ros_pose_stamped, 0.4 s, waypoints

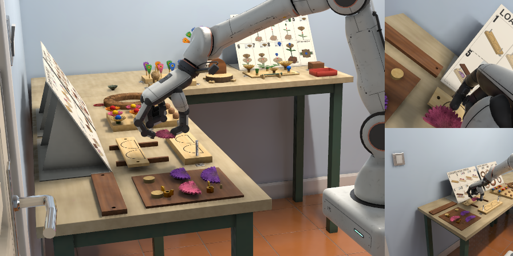R 580 -293 71, 2 0 -100, 100 3 2, 24, tips 24 36 154, 24 98 156, 9 63 90, -14 60 80, -31 60 72. Base. Camera 905 1393 562, -23 -94 -26, -97 24 -3
pose: {position: {x: 0.5799, y: -0.2928, z: 0.0714}, orientation: {x: 0.696, y: 0.717, z: 0.007, w: 0.009}}
gripper: {position: 0.0237}
thumb: {thumb_x: 0.0240, thumb_y: 0.0355, thumb_z: 0.1543}
index: {index_x: 0.0237, index_y: 0.0977, index_z: 0.1562}
middle: {middle_x: 0.0091, middle_y: 0.0635, middle_z: 0.0895}
ring: {ring_x: -0.0144, ring_y: 0.0600, ring_z: 0.0798}
little: {little_x: -0.0312, little_y: 0.0600, little_z: 0.0723}
base: {forward: 0.0000, left: 0.0000, turn_left: 0.000}

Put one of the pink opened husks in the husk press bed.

pose: {position: {x: 0.5096, y: -0.4178, z: 0.0621}, orientation: {x: 0.702, y: 0.712, z: 0.003, w: 0.006}}
gripper: {position: 0.0085}
thumb: {thumb_x: 0.0237, thumb_y: 0.0402, thumb_z: 0.1537}
index: {index_x: 0.0242, index_y: 0.0939, index_z: 0.1549}
middle: {middle_x: 0.0092, middle_y: 0.0635, middle_z: 0.0895}
ring: {ring_x: -0.0143, ring_y: 0.0596, ring_z: 0.0799}
little: {little_x: -0.0305, little_y: 0.0596, little_z: 0.0726}
